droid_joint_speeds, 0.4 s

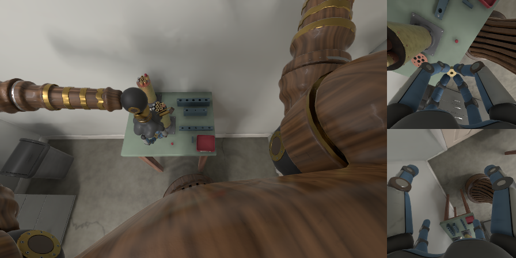R joints 30 107 84 116 72 87 -57, 108 -751 427, 0 0 -100, 0 100 0, 195, tips 0 -110 179, 109 0 179, 0 109 179, -109 0 179. L joints 32 88 -111 134 -106 76 -24, 423 45 162, 0 0 -100, -62 -78 0, 20, tips 0 20 179, 19 1 179, -1 -19 179, -20 0 178. Torso joints 465. Base. Camera 93 -25 827, 40 -16 -90, -37 -93 0

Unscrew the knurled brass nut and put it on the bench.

[0.00, 0.00, 0.00, 0.00, 0.01, 0.00, 0.00, 0.00, 0.000, 0.000, 0.000, 0.000, 0.000, 0.000, 0.000, 0.000, 0.000, 0.000, 0.000, 0.000, 0.00, -0.38, -0.34, -0.25, -0.47, -0.06, 0.52, 0.98, 0.000, 0.000, 0.000, 0.000, 0.000, 0.000, 0.000, 0.000, 0.000, 0.000, 0.000, 0.000, 0.003, 0.000, 0.000, 0.000]
